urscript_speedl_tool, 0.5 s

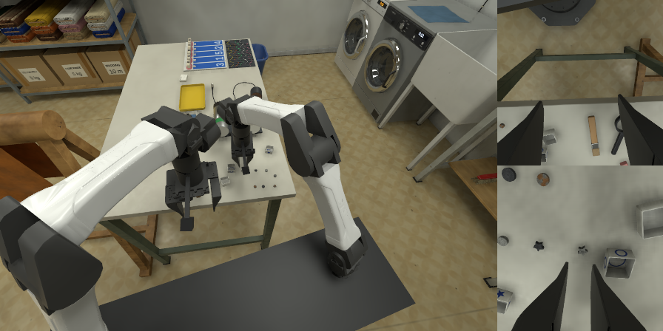R -21 633 459, 0 99 14, -100 1 -5, 24. L -129 509 224, -4 100 -3, -98 -5 -21, 75. Camera 677, 0 81 58, 100 0 0

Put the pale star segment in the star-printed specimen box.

speedl(in_tool([0.004, 0.000, 0.009, 0.01, 0.01, 0.00]), a=5) # right
rq_move(173) # right
speedl(in_tool([0.000, 0.000, 0.000, 0.00, 0.00, 0.00]), a=5) # left
rq_move(0) # left
